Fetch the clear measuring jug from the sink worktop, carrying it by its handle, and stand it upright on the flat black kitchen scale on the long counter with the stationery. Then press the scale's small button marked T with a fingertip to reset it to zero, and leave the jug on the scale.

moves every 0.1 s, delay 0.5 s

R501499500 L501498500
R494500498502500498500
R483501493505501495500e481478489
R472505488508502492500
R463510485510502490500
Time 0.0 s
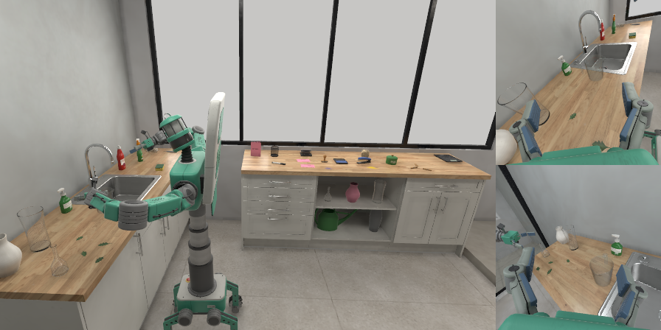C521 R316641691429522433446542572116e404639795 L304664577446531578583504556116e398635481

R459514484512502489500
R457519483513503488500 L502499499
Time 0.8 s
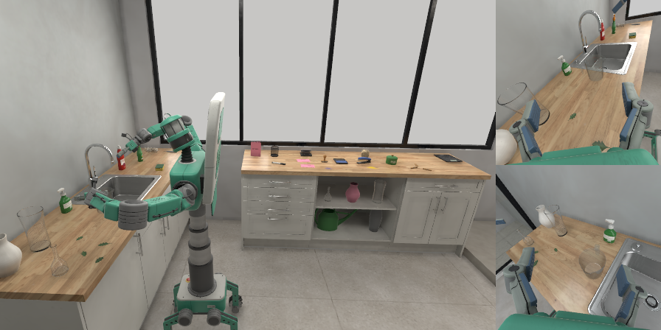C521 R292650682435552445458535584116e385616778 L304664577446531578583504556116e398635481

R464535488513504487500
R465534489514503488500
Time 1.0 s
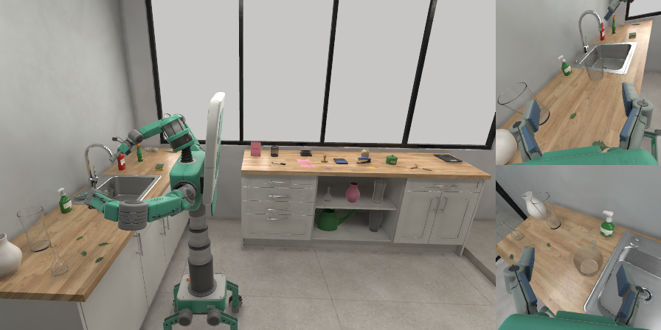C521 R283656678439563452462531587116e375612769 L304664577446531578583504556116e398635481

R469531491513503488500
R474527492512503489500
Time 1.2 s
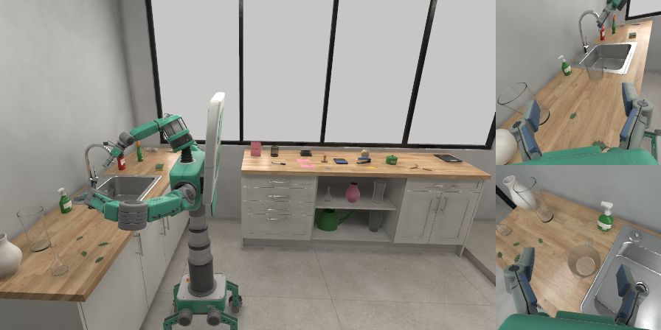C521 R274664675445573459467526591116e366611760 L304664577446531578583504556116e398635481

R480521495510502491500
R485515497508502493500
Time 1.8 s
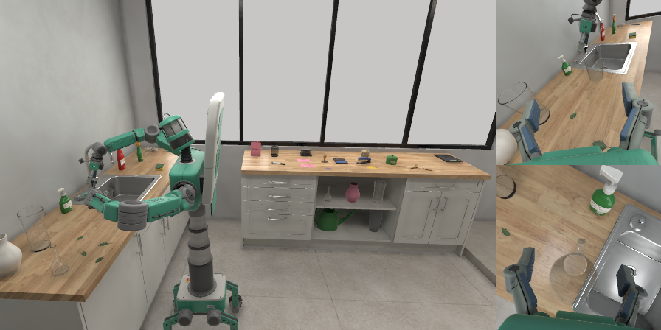C521 R253685666467593486477507597116e341622726 L304665577446531578583504556116e398635481

hold
hold
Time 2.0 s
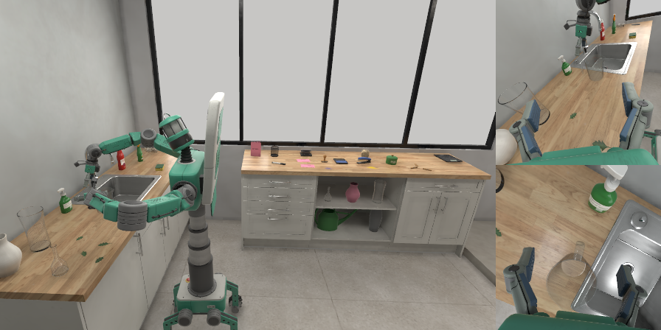C521 R249688665472596491479503598116e337627718 L304664577446531578583504556116e398635481

hold
R503497502
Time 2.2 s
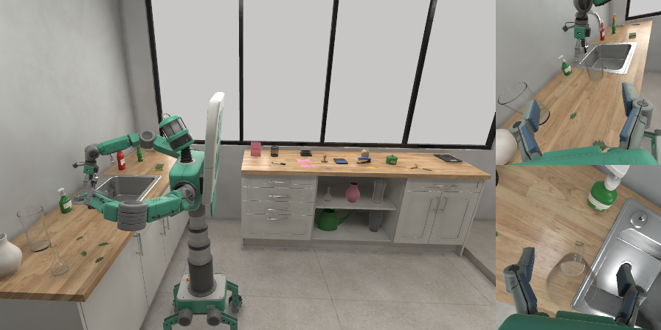C521 R249689665473596493479501598116e336628715 L304664577446531578583504556116e398635481

hold
hold
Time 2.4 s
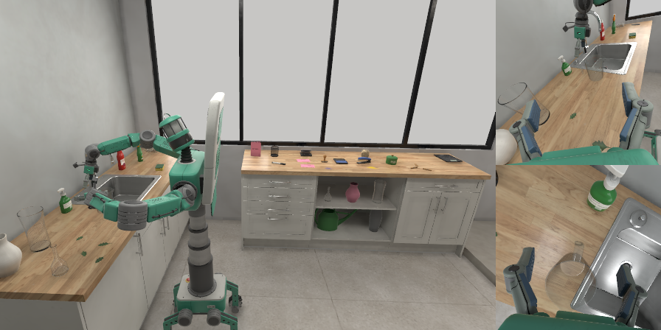C521 R249689665473596493479501598116e336628715 L304664577446531578583504556116e398635481

hold
R501510501
R500521501
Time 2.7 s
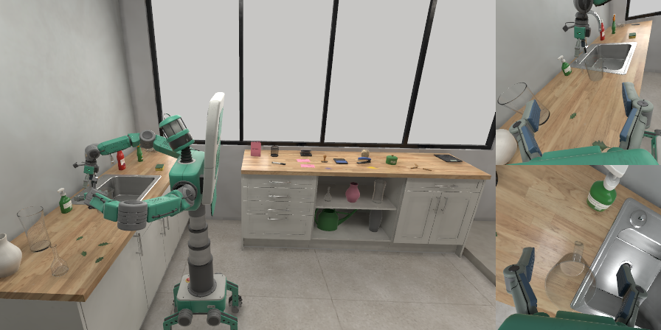C521 R249689665473596493479501598116e336628715 L304664577446531578583504556116e398635481

R500527502
R500525502499499501460
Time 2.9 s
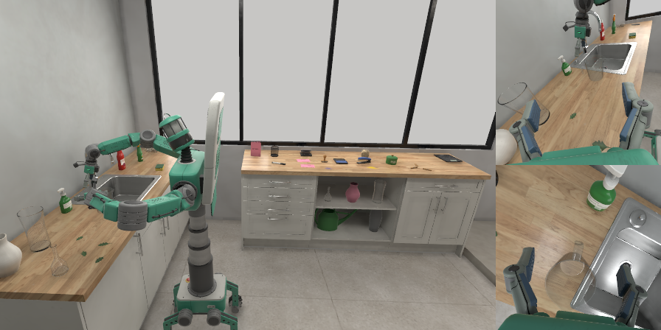C521 R249688666473596493479501598116e336628715 L304664577446531578583504556116e398635481

R501521502499500501460
R502514502500500500460
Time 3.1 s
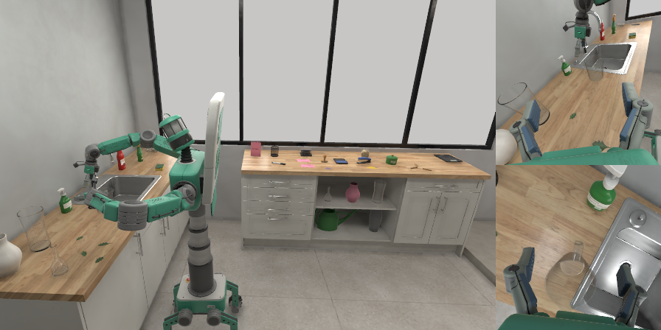C521 R249689666472596493479501598116e336628715 L304664577446531578583504556116e398635481

R502507501
hold
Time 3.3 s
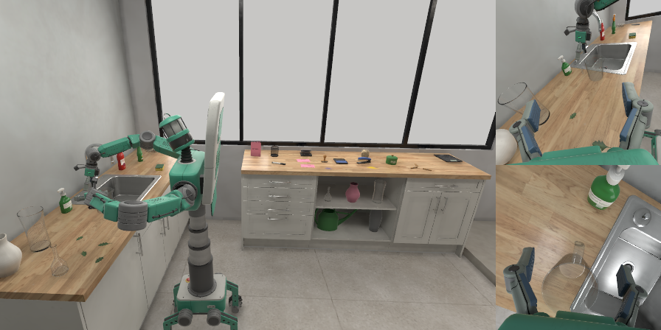C521 R249695666473596493479501598116e335630715 L304664577446531578583504556116e398635481

hold
hold
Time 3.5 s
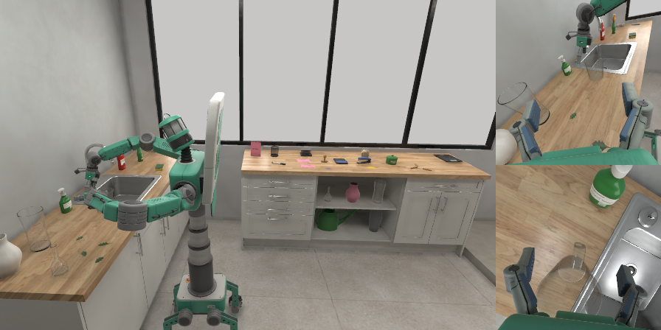C521 R249701666472596492479502598116e335632716 L304664577446531578583504556116e398635481

R501498501500500500460
R501498501500500500460
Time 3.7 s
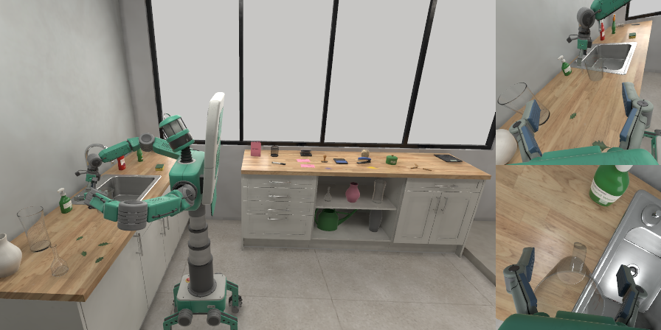C521 R249703666473596493479501598116e334634716 L304664577446531578583504556116e398635481

R502499501500500500460
R502499501500500501460
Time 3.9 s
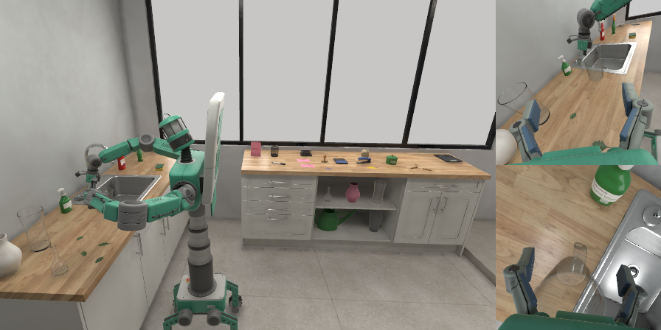C521 R249704666473596493479501598116e334634716 L304664577446531578583504556116e398635481

R502498502500500501464
hold
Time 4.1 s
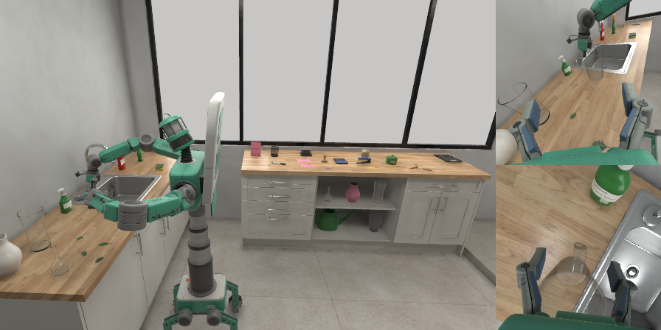C521 R249704666473596493479501598081e334634716 L304664577446531578583504556116e398635481

hold
R503489504
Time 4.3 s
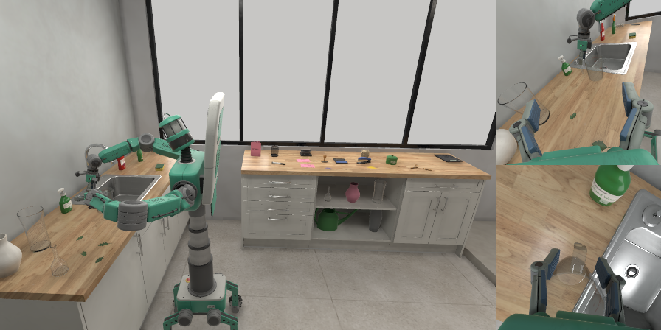C521 R249704666473596493479501598048e334635716 L304664577446531578583504556116e398635481

R505480508
R509475516
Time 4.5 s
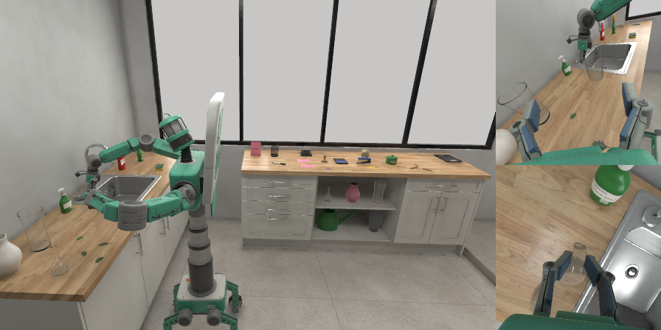C521 R249704666472596493479501598023e334634716 L304664577446531578583504556116e398635481

R513474524
R517474534
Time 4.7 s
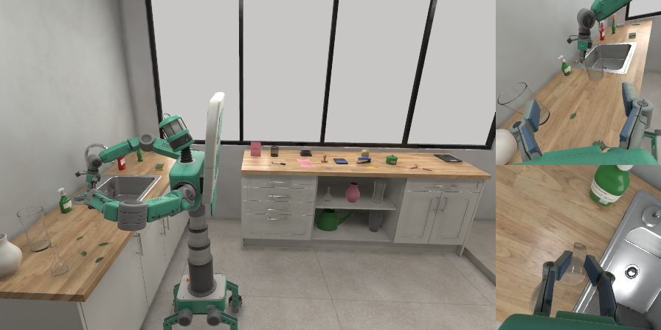C521 R249704666472596493479501598023e334634716 L304664577446531578583504556116e398635481

R520476541
R522479545
